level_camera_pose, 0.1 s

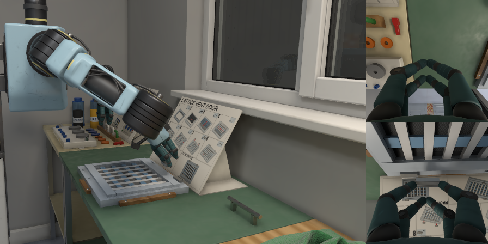R -35 332 1140, 45 85 27, -46 -3 89, 40, tips 19 -27 131, 19 29 131, -19 4 131, -19 -8 131. L -341 286 1524, 0 100 0, 46 0 -89, 0, tips 19 6 130, 19 -7 131, -19 -9 130, -19 4 130. Base. Camera 421, 0 18 98, 100 -3 0
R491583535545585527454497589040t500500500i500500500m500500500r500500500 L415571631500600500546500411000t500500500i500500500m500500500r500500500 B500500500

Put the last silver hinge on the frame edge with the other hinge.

R482583553545585528454496588025t500503499i500493499m500494497r500505498 Lt500498499i500504499m500503499r500496499
